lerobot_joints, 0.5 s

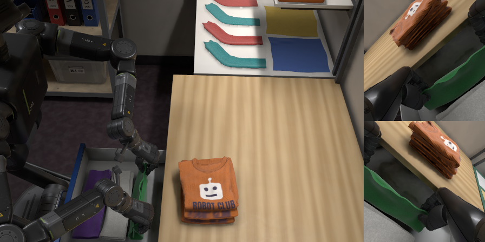R joints 44 63 -59 112 44 -62 46, 452 -292 757, -13 -1 -99, 99 7 -13, 0, tips 16 33 124, 21 48 125, 4 46 125, -12 47 122, -28 49 109. L joints 82 5 -105 91 45 -74 94, 453 -83 758, -12 1 -99, -99 7 12, 2, tips 14 -32 124, 21 -49 125, 4 -48 126, -12 -47 121, -27 -49 109. Torso joints 249. Base. Camera 624 -980 2009, -3 68 -74, 100 4 0
{"right_j1.pos": 44.1, "right_j2.pos": 62.9, "right_j3.pos": -58.8, "right_j4.pos": 111.9, "right_j5.pos": 43.6, "right_j6.pos": -62.0, "right_j7.pos": 46.4, "right_grip.pos": 0, "right_thumb_x.pos": 16.2, "right_thumb_y.pos": 32.7, "right_thumb_z.pos": 123.9, "right_index_x.pos": 21.1, "right_index_y.pos": 47.6, "right_index_z.pos": 124.7, "right_middle_x.pos": 3.6, "right_middle_y.pos": 46.3, "right_middle_z.pos": 124.7, "right_ring_x.pos": -12.5, "right_ring_y.pos": 46.9, "right_ring_z.pos": 121.6, "right_little_x.pos": -28.0, "right_little_y.pos": 48.6, "right_little_z.pos": 109.1, "left_j1.pos": 81.7, "left_j2.pos": 4.8, "left_j3.pos": -104.6, "left_j4.pos": 90.9, "left_j5.pos": 45.5, "left_j6.pos": -74.4, "left_j7.pos": 93.7, "left_grip.pos": 2, "left_thumb_x.pos": 14.3, "left_thumb_y.pos": -31.7, "left_thumb_z.pos": 124.0, "left_index_x.pos": 21.3, "left_index_y.pos": -49.4, "left_index_z.pos": 125.4, "left_middle_x.pos": 3.8, "left_middle_y.pos": -48.4, "left_middle_z.pos": 126.0, "left_ring_x.pos": -12.5, "left_ring_y.pos": -47.4, "left_ring_z.pos": 121.4, "left_little_x.pos": -27.2, "left_little_y.pos": -49.1, "left_little_z.pos": 109.4, "t1.pos": 249.3, "forward.pos": 0.0, "left.pos": 0.0, "turn_left.pos": 0.0}

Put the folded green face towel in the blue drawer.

{"right_j1.pos": 37.9, "right_j2.pos": 62.5, "right_j3.pos": -58.7, "right_j4.pos": 110.7, "right_j5.pos": 31.3, "right_j6.pos": -52.9, "right_j7.pos": 52.2, "right_grip.pos": 0, "right_thumb_x.pos": 21.2, "right_thumb_y.pos": 76.8, "right_thumb_z.pos": 99.0, "right_index_x.pos": 17.6, "right_index_y.pos": 22.8, "right_index_z.pos": 110.6, "right_middle_x.pos": 5.6, "right_middle_y.pos": 34.5, "right_middle_z.pos": 117.5, "right_ring_x.pos": -12.4, "right_ring_y.pos": 47.3, "right_ring_z.pos": 121.5, "right_little_x.pos": -27.9, "right_little_y.pos": 49.4, "right_little_z.pos": 109.1, "left_j1.pos": 78.4, "left_j2.pos": 4.0, "left_j3.pos": -108.5, "left_j4.pos": 90.0, "left_j5.pos": 33.8, "left_j6.pos": -73.3, "left_j7.pos": 100.0, "left_grip.pos": 0, "left_thumb_x.pos": 21.1, "left_thumb_y.pos": -76.7, "left_thumb_z.pos": 99.6, "left_index_x.pos": 17.8, "left_index_y.pos": -23.2, "left_index_z.pos": 110.5, "left_middle_x.pos": 5.6, "left_middle_y.pos": -34.5, "left_middle_z.pos": 118.3, "left_ring_x.pos": -12.4, "left_ring_y.pos": -46.9, "left_ring_z.pos": 121.1, "left_little_x.pos": -27.5, "left_little_y.pos": -49.3, "left_little_z.pos": 109.4, "t1.pos": 249.4, "forward.pos": 0.0, "left.pos": 0.1, "turn_left.pos": 0.0}
